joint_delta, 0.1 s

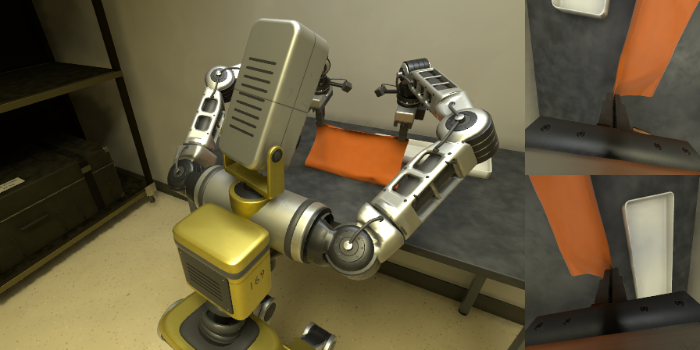R joints 128 24 -115 67 -63 85 -59, 561 -157 135, 24 3 -97, 96 11 24, 2. L joints 129 19 -112 72 -65 87 -36, 532 103 137, 24 3 -97, -96 -11 -24, 2. Torso joints 223. Base. Camera -356 -347 554, 66 53 -54, 60 -80 -5

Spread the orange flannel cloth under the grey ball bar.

R456492490489461427501498 L459497482492450436497499 B500500500
